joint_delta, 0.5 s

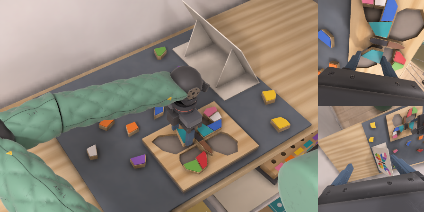R joints -19 131 32 106 129 -86 33, 666 -391 430, 0 0 -100, 0 100 0, 110. L joints 97 27 -102 117 -89 80 6, 614 -40 62, 0 0 -100, -100 -10 0, 58. Torso joints 562. Camera -71 392 1092, 59 -31 -75, -46 -89 0

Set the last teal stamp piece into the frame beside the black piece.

L494499496500492496502496
